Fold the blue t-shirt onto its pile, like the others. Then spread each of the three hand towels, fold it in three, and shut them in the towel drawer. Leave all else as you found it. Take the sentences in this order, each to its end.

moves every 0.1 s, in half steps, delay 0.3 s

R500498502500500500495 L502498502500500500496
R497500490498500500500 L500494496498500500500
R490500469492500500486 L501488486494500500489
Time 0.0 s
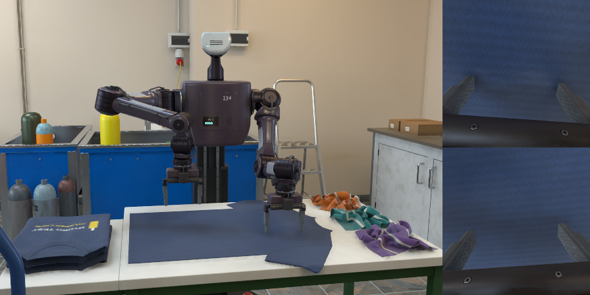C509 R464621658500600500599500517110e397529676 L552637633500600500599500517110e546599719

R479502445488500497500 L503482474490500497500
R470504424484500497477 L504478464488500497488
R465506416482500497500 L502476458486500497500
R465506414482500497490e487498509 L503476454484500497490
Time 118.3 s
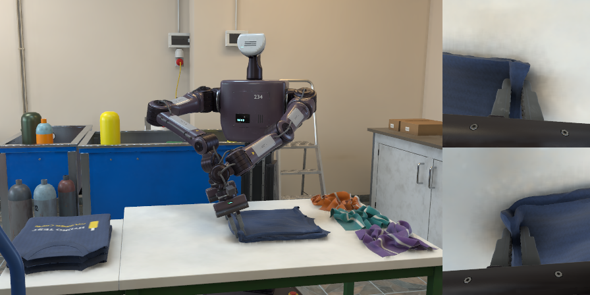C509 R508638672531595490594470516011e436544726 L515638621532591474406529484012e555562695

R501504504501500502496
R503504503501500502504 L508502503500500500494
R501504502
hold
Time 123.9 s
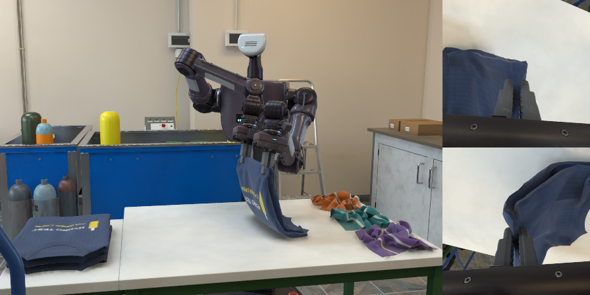C509 R520587676486592463592526529007e467493724 L535587628483594469408474471008e568591712

R499496503 L499496503
R499488503e499492498 L499488503e497486497
R499478503e499480498 L499478503e497474497
R499468503e499470498 L501466502e499464498
R500458504e500462500 L501458504e500458496
R500448504e498458501 L501448502e499452492
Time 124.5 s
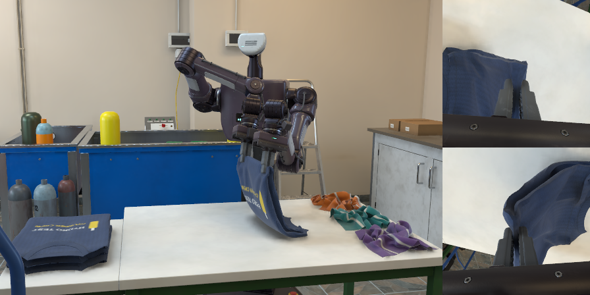C509 R520584676486592463592526529007e466490724 L535584628484594469408474471008e568588712

R499448503e498458501 L499448503e497452493
R499452503e500458500 L499452503e498454494
R499454503e500460500 L499456503e499456496
R501460502e499462498 L501460502e501458497
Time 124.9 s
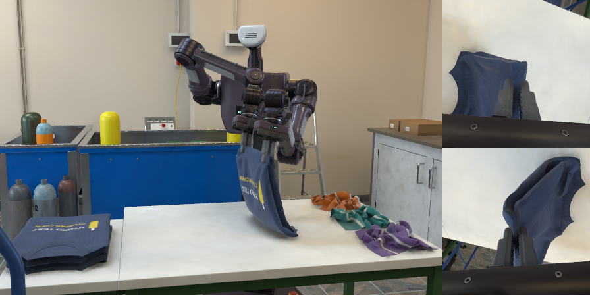C509 R520574676486592463592526529007e466481724 L535574628484594469408474471008e567579712

R501460502e501462497 L501460502e501458497
R499456503e499460498 L501456502e499456496
R500458504e499462498 L499458503e499456496
R500460504e499462498 L500458504e499456496
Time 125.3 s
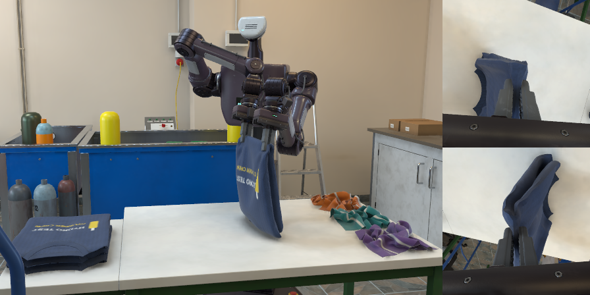C509 R520565676486592463592526529007e466472724 L535565628484594469408474471008e567570712

R500458504e499462498 L500458504e500456496
R499456503e500460500 L499456503e500456496
R499458503e500462500 L501458502e499456496
R499460503e499464498 L501460502e499458496
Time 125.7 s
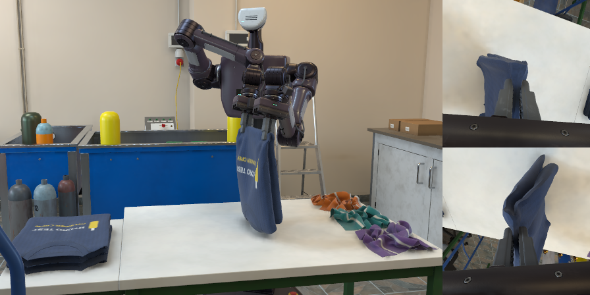C509 R520556676486592463592526529007e466463724 L535556628484594469408474471008e567561712

R499462503e501464497 L499462503e499458498
R500458504e501462497 L499458503e501456497
R500456504e499460498 L500456504e500454496
R500458504e499460498 L501456504e499456496
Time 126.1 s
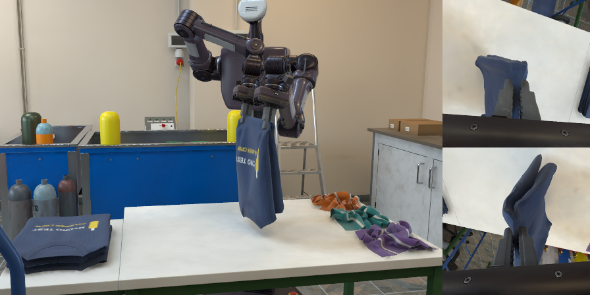C509 R520547676486592463592526529007e466454724 L535547628484594469408474471008e567552712

R499464503e501464497 L499464503e499458498
R501472502e502470495 L499474503e503464501
R501484502e502484495 L501486502e502478499
L501494502e499492496
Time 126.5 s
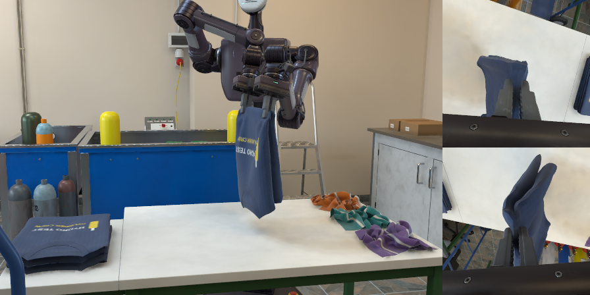C509 R520539676486592463592526529007e466445724 L535538628483594469408474471008e567543712

R500498504 Le498496494
hold
hold
L500496504
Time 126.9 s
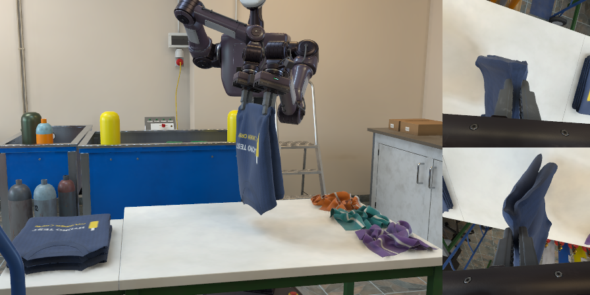C509 R520537676486592463592526529007e467443723 L535537628484594469408474471008e568541713

hold
hold
R499498503
hold
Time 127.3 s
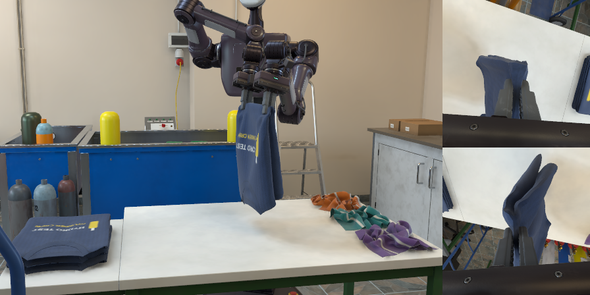C509 R520537676486592463592526529007e467443723 L535537628484594469408474471008e568541713

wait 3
R490496497499496503500 L500496500500494504500
R479494489500490506500 L499494496500488506500
R466492479499484509500 L497492493498484507500
R459490473500482511500 L496490491497482510500
R459490471501480513500 L494490491498480511500
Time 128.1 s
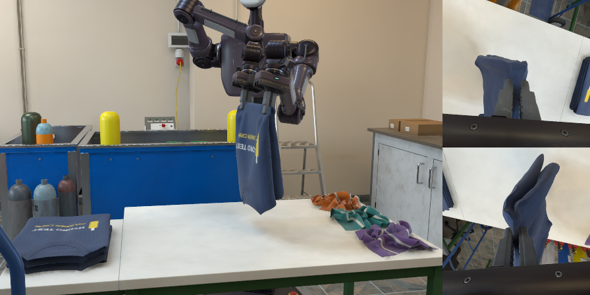C509 R518537675485592463590528532007e465443724 L535536627482593469410472467008e568541712

R460490469501480513500 L494490491498478511500
R460490469499480513500e490494508 L494492490497478510500
R460490469499480513500e490492508 L494492490498480511500
R460492469501480513500e491496506 L494492490498480511500
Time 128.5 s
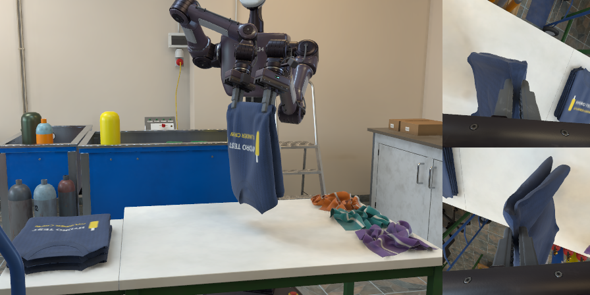C509 R509535668483591461582535545007e461442726 L534535624481591465418465455008e568541712

R461492466501480513500 L493492488498478511500
R461492466499480513500 L491492488497478510500
R463494465498482511500 L491492488495478510500
R462494463498482511500 L491494488496480512500
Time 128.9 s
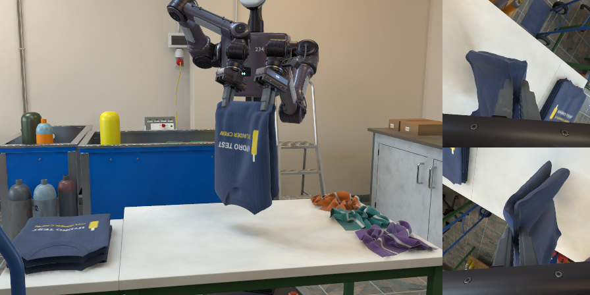C509 R500534660480589459570542557007e459440728 L533534621479589460429458443008e569540711

R462494463496482512500 L491494488494482513500
R463494461492484512500 L489494487492484512500
R463494461489484511500 L488494485491484510500
R465494460489484511500 L487494484489484511500
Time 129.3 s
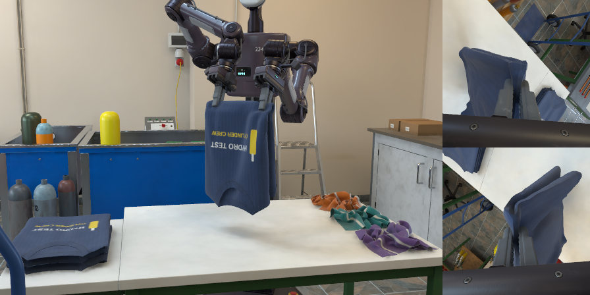C509 R492533651478586455558549565007e457441728 L530533618478586455443451434008e570540710

R464494458489484511500e481520495 L485492484489484511500
R466494457489484511500e473532491 L485494484489484511500
R466494457489486511500e471534492 L485494484489484511500
R466494457489486511500e473534491 L483494485489486511500
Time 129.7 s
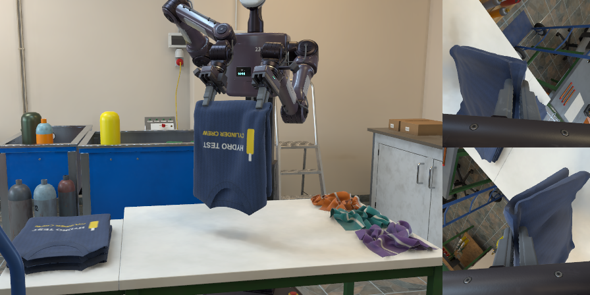C509 R484532641478581446545558568007e454443728 L527532614477581446455442432008e571541710

R468494457489486511500e476534492 L482494486489486511500
R468496457491486510500 L481494484491484510500
R469496454491484510500 L481494484491484510500
R471494453489484511500e489522494 L481494484489486511500
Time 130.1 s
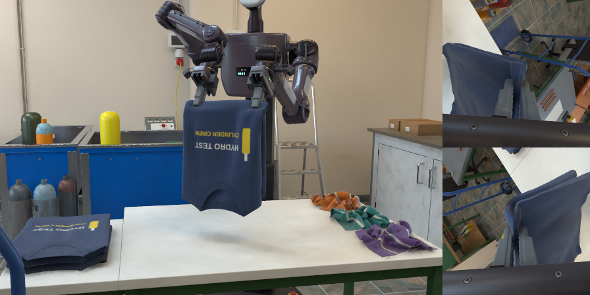C509 R476531631478575437533566567007e447449727 L523531610478575437467434433008e573541710

R474494456488486509500e484530493 L482496486491488510500
R481494469492490507500e491524493 L486494491492490507500
R489496483495494504500 L491496495495492504500
R498496494
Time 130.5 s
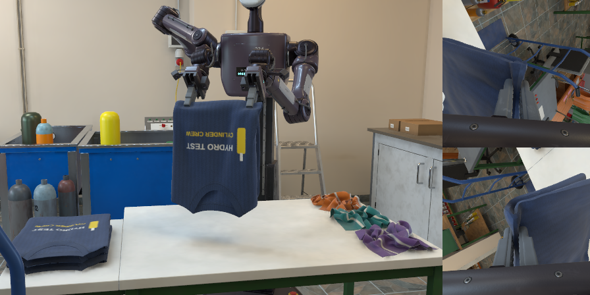C509 R470531620480569430521572566007e444454727 L519531606480569430480427434008e573539708

hold
hold
hold
R501498502
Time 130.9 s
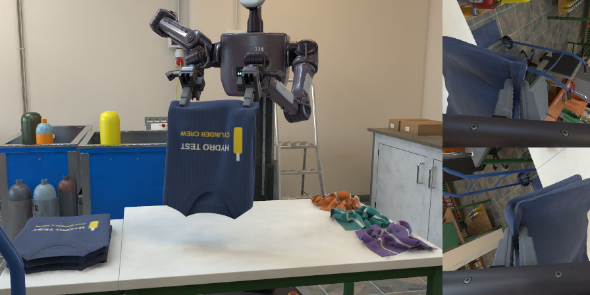C509 R468531618481567428518574565007e443455727 L517530605481567428483426435008e573539707

L501498502498500501500
hold
hold
B500498500
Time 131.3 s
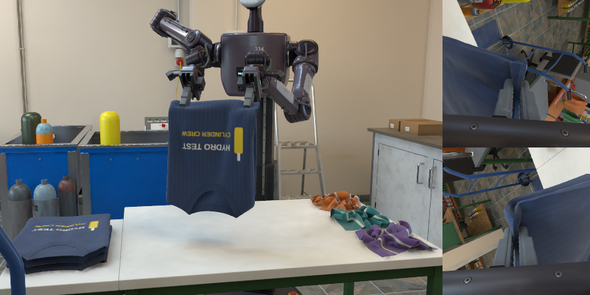C509 R468530618481567428518574565007e443455727 L517530604481567428483426435008e573539707

B500494502
B501489504
B501483506
B502477508
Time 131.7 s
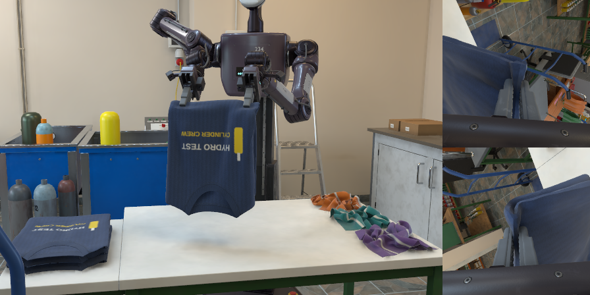C509 R468530618481567428518574565007e442455727 L517530605481567428483425436008e573539708

B502471510
B502467511
B502462513
B503458515
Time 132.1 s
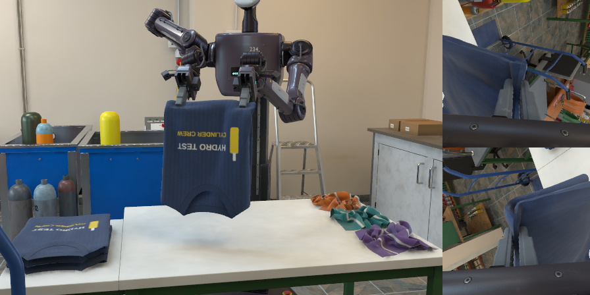C509 R462530618483567428516574565007e434455726 L512530606483567427485425435008e565539710

B504454516
B504450517
B504446518
B504443519
